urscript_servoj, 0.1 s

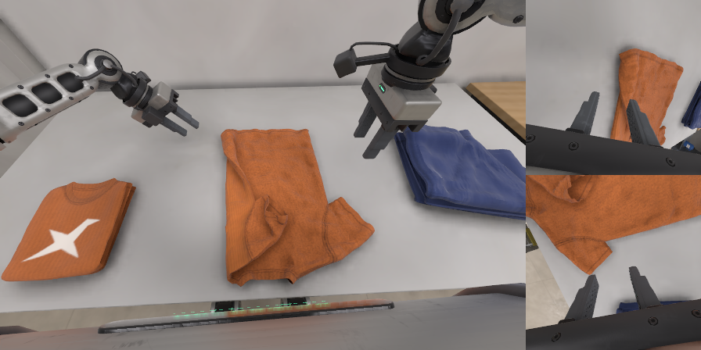R joints 129 54 -124 123 -71 77 -28, 358 -216 1012, -1 1 -100, 100 -4 -1, 45. L joints 70 44 -75 76 -76 67 23, 546 174 906, 10 -55 -83, -4 -83 55, 40. Torso joints 412. Base. Head -4 55. Camera 112 -5 1274, 57 -4 -82, -7 -100 0
servoj([2.2596, 0.9435, -2.1709, 2.1481, -1.2416, 1.3512, -0.4824]) # right
rq_move(151) # right
servoj([1.2288, 0.7688, -1.3039, 1.3195, -1.3321, 1.1654, 0.4065]) # left
rq_move(162) # left
set_torso([0.412])
set_base([0.000, 0.000, 0.0000])
set_head([-0.0691, 0.9587])

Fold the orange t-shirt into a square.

servoj([1.1990, 0.6997, -1.2748, 1.1851, -1.2970, 1.1435, 0.2699]) # left
set_head([-0.0690, 0.9571])
